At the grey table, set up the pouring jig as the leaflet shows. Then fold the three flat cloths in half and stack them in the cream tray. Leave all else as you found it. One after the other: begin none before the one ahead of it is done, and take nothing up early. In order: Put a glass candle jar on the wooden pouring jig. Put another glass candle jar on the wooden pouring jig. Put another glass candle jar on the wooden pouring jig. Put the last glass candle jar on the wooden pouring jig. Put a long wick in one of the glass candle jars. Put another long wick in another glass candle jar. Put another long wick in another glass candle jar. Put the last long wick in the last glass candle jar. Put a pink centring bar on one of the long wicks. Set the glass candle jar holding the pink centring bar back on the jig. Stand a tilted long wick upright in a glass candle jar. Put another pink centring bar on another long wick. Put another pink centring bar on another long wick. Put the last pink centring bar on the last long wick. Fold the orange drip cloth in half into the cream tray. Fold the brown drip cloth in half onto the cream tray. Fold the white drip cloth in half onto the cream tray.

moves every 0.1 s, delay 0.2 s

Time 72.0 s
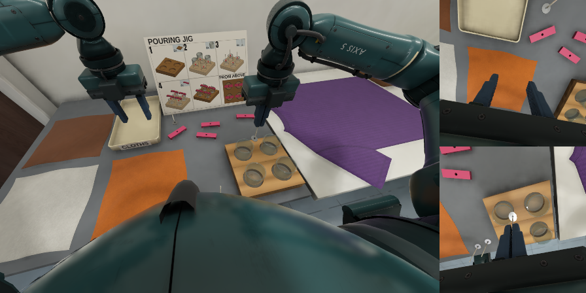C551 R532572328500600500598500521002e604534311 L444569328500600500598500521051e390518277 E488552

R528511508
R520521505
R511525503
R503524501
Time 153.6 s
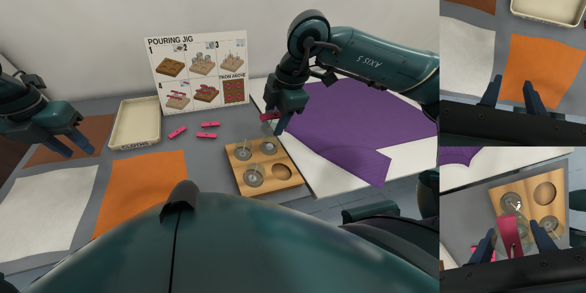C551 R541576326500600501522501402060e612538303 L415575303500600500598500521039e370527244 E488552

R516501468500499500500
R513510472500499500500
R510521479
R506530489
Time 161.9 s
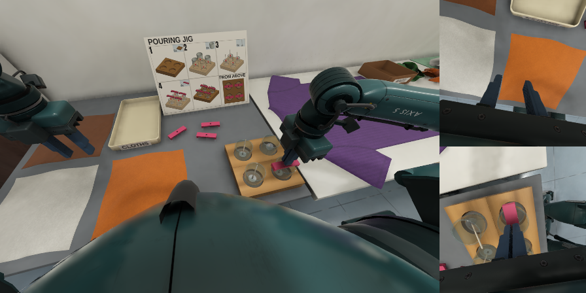C551 R549590308500600500525500403002e622542291 L415575303500600500598500521039e370527244 E488552

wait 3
R500499500
R500498500
R500498500
R501499499500500499500
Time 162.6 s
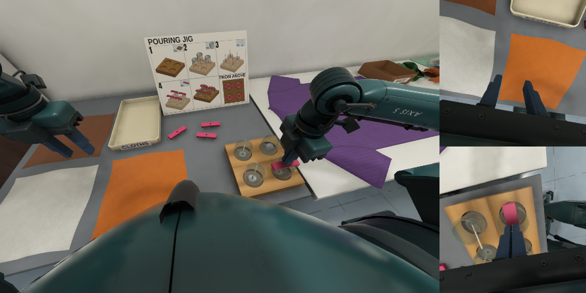C551 R549590308500600500525500403002e622542291 L415575303500600500598500521039e370527244 E488552

R502499499500500497500
R502499500500500497500
R501500500501500498500
R501500499501500498500
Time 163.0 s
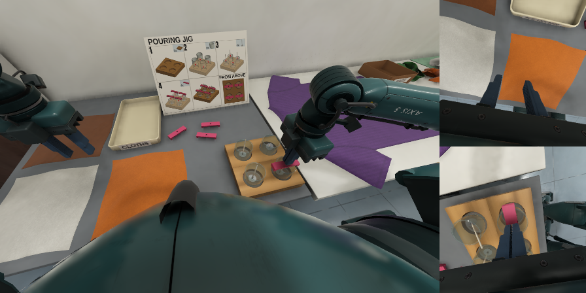C551 R549589308502600500525500403002e621542292 L415575303500600500598500521039e370527244 E488552

hold
R500500500
hold
hold
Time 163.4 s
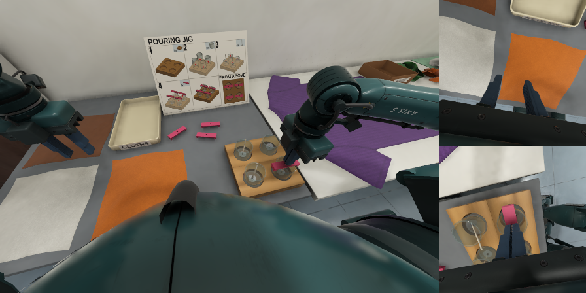C551 R550589308505600501525500403002e621542293 L415575303500600500598500521039e370527244 E488552

hold
R500501500
hold
R500502500
hold
R500501500
R500501500
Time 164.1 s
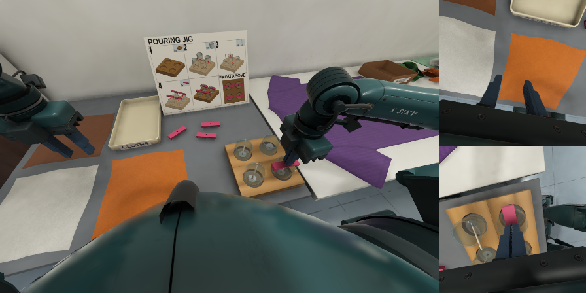C551 R550590308505600501525500403002e621542293 L415575303500600500598500521039e370527244 E488552

R500502500
hold
R500500500
hold
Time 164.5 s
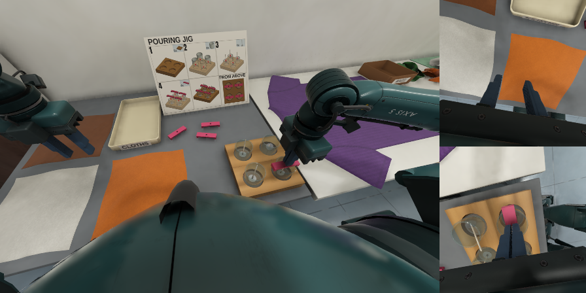C551 R550590308504600501525500403002e621542293 L415575303500600500598500521039e370527244 E488552

hold
hold
hold
hold
R500500500500500500520
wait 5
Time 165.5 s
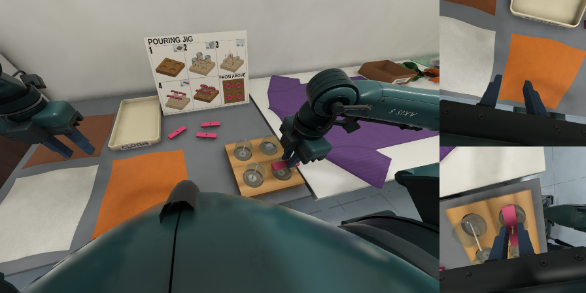C551 R550590308504600501525500403022e621542293 L415575303500600500598500521039e370527244 E488552

R500496500
R500492500
R500487500
R500484500
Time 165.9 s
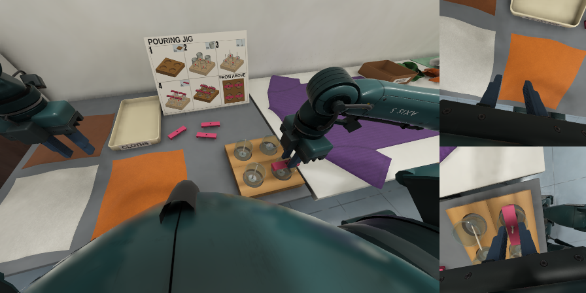C551 R550589308504600501525500403022e621542293 L415575303500600500598500521039e370527244 E488552

R498485502500497499500
R496488505501494498500
R495494506502491497500
R495498506503488496500
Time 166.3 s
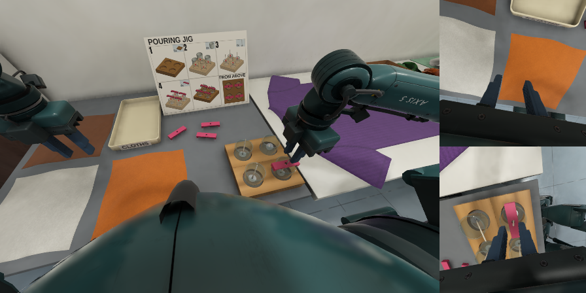C551 R549582309506600502529501404022e619540296 L415575303500600500598500521039e370527244 E488552

R494500507503487495500
R493500508503487495500
R493500508503487496500
R494500507503487496500e491494510
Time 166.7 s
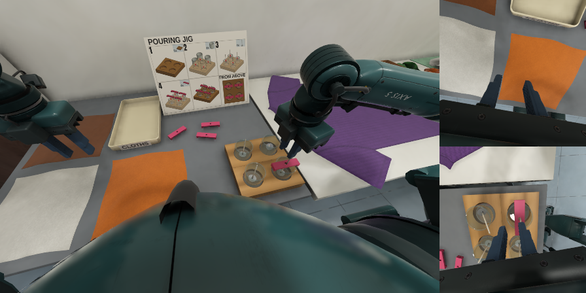C551 R546582312511599508546502411022e614541302 L415575303500600500598500521039e370527244 E488552

R493500508504486496500e490488510
R493500508504486496500e490489509
R493500508503487496500e491489508
R493500508503487496503e490489508
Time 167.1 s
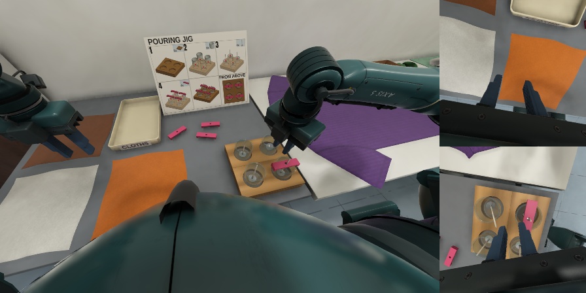C551 R543582315515597517564503423022e610537306 L415575303500600500598500521039e370527244 E488552

R493499508503487495500e489491509
R493499507503487495500e492494508
R495500506503487496500e493494505
R496501505503488497500e497491502
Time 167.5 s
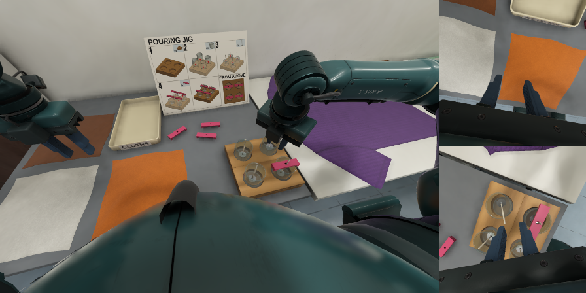C551 R540581319518595524578501437025e606533310 L415575303500600500598500521039e370527244 E488552

R496504506502492498500e498493502
R497508506501496499500
R499508505
R500507502
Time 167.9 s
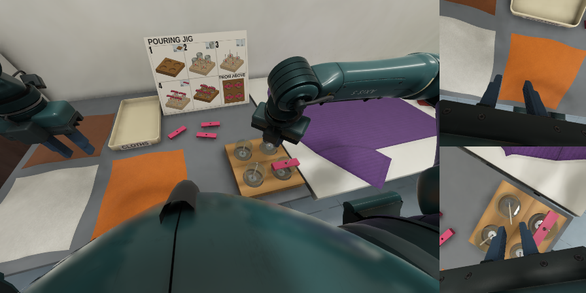C551 R539583321518594529585500448025e604531311 L415575303500600500598500521039e370527244 E488552

R500504501
hold
hold
hold
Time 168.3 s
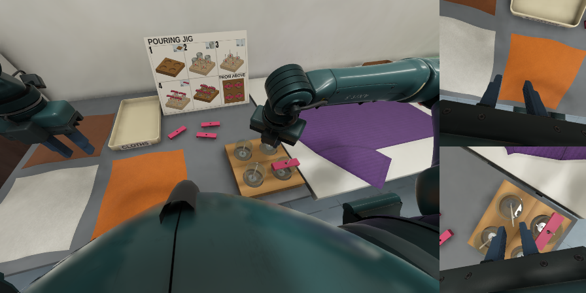C551 R538585322518594529585500448025e604532311 L415575304500600500598500521039e370527244 E488552

R501501500
R501502500
R501503501
R501504502
R501505502500500500497
R502506502
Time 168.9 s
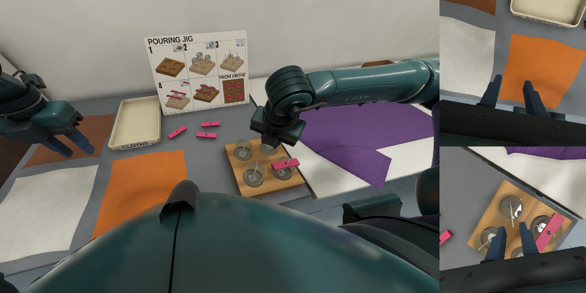C551 R539586322518594529585500448025e605533310 L415575303500600500598500521039e370527244 E488552

R502505502
R501505502
R501505501
R501505501
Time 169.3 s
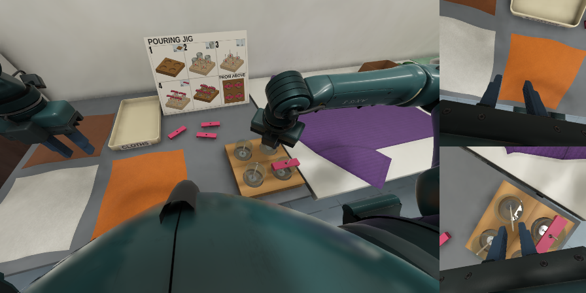C551 R539588323518594529585500448022e605534310 L415575303500600500598500521039e370527244 E488552

R501505502
R501504502
R501503501
hold
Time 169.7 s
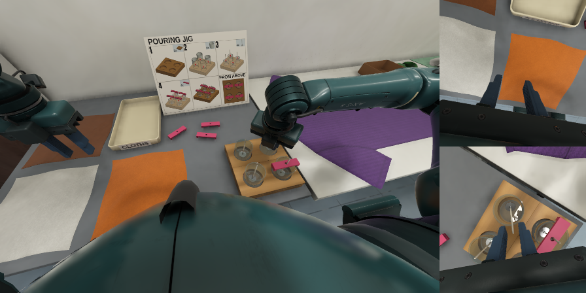C551 R540591324518594529585500448022e606535310 L415575303500600500598500521039e370527244 E488552

hold
hold
R500500500500500500496
hold
hold
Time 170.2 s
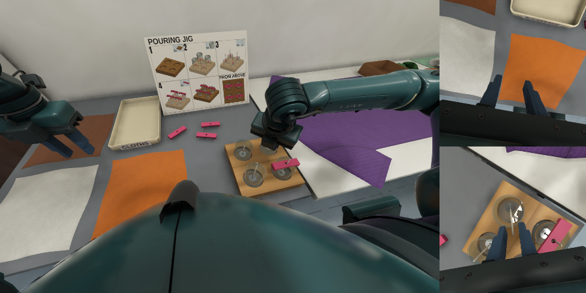C551 R540591324518594529585500448020e606535310 L415575303500600500598500521039e370527244 E488552

R500500500500500500496
hold
R500500500500500500497
hold
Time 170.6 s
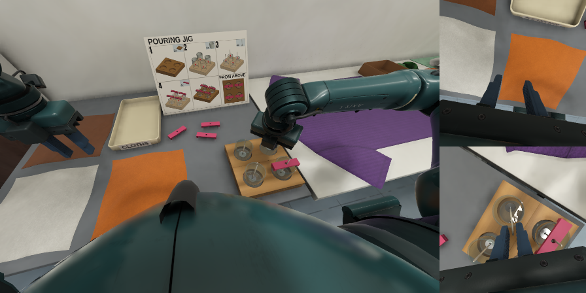C551 R540591324518594529585500448014e606535310 L415575303500600500598500521039e370527244 E488552

R500500500500500500497
hold
R500500500500500500497
hold
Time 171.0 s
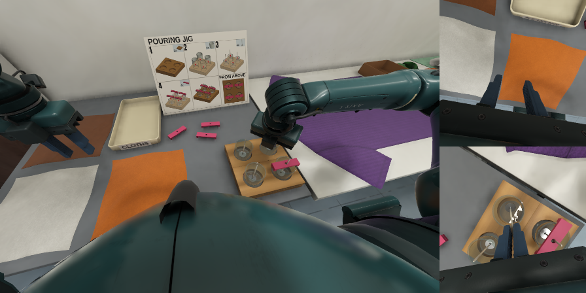C551 R540591324518594529585500448005e606535310 L415575303500600500598500521039e370527244 E488552

hold
hold
hold
R500498501500500500506
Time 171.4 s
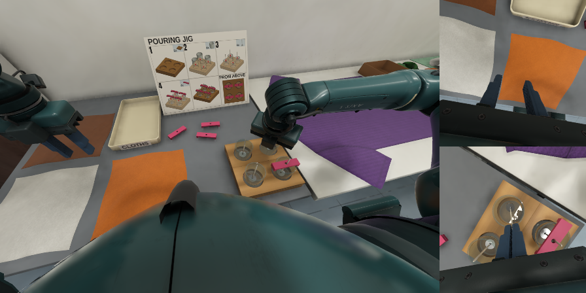C551 R540591324518594529585500448002e606535310 L415575303500600500598500521039e370527244 E488552

R501496501
R501496501497501502500
R501497502494500504500
R501497503491500505500
R502496504490500506500
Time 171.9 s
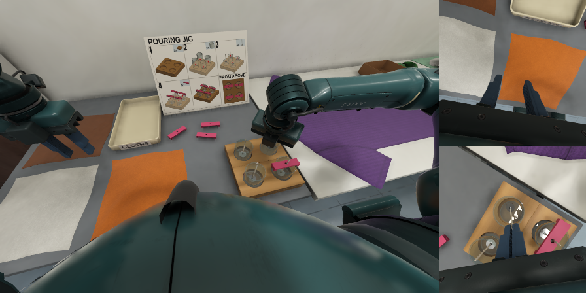C551 R540590324516595526585500447002e608535308 L415575303500600500598500521039e370527244 E488552

R502497505490500506500
R503498504491500506500
R503498504491500507500
R503498505490500507500
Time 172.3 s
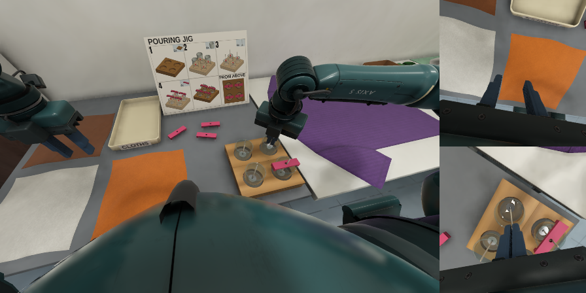C551 R541589326508599512585499448002e611535304 L415575303500600500598500521039e370527244 E488552

R502499505490500506500
R502500505490500506500
R503500504490500506500
R503500504490500506500
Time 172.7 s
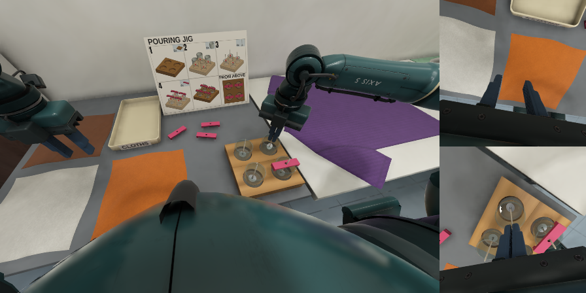C551 R542588328498600497585500448002e614536302 L415575303500600500598500521039e370527244 E488552

R503500505491500506500
R503500505491500506500
R502500504491500505500
R502501504493500504500
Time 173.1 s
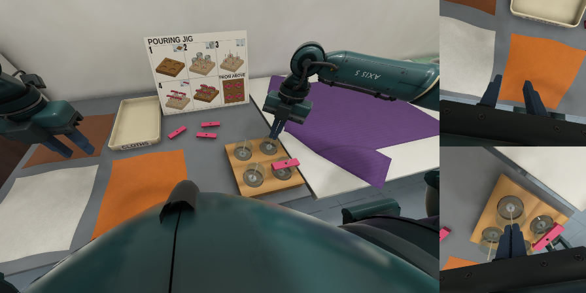C551 R543588330489598482585500448002e614538301 L415575303500600500598500521039e370527244 E488552

R501501503495500503500
R501500502497500502500
R501500501498500501500
hold
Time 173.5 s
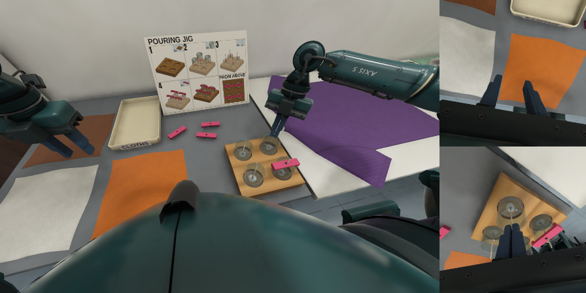C551 R544588332484595472585500448002e614538302 L415575303500600500598500521039e370527244 E488552

hold
hold
R499500499
R498500498
R498500497
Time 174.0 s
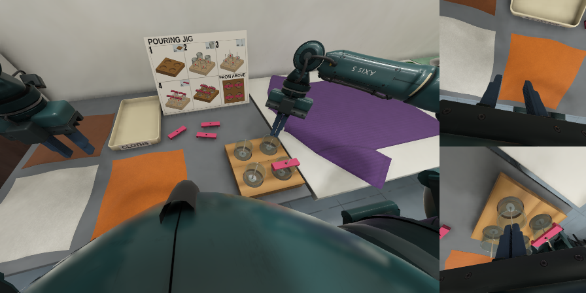C551 R544588332483594471585499448002e614539302 L415575303500600500598500521039e370527244 E488552

R498500497
R499501498
hold
R500502500
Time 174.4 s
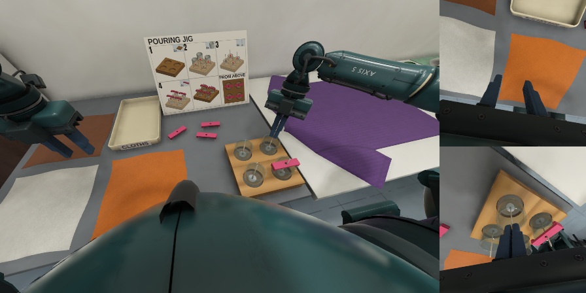C551 R543588331483594471585499448002e614539302 L415575303500600500598500521039e370527244 E488552

R500502500
R500502500
R500502500
hold
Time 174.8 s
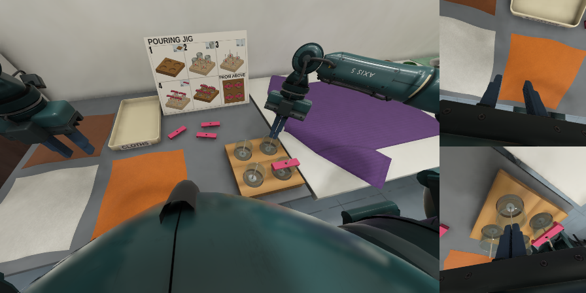C551 R543589331483594471585499448002e614539302 L415575303500600500598500521039e370527244 E488552

R500501500
R500502500
R500503500
R500500500
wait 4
